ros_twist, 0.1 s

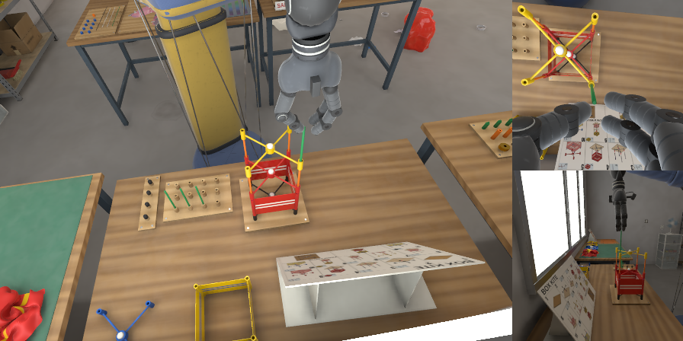R 820 -101 443, -3 9 -100, 41 91 7, 12, tips 0 -19 176, 15 17 178, -15 15 177. Base. Camera 1150 -404 869, -54 27 -80, 53 85 -7

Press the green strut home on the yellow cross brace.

twist: {linear: {x: 0.038, y: 0.042, z: 0.020}, angular: {x: 0.00, y: 0.00, z: 0.00}}
gripper: {position: 0.014}
thumb: {thumb_x: 0.000, thumb_y: 0.000, thumb_z: 0.000}
index: {index_x: 0.000, index_y: 0.000, index_z: 0.000}
middle: {middle_x: 0.000, middle_y: 0.009, middle_z: 0.010}
cmd_vel: {linear: {x: 0.000, y: 0.000}, angular: {z: 0.00}}
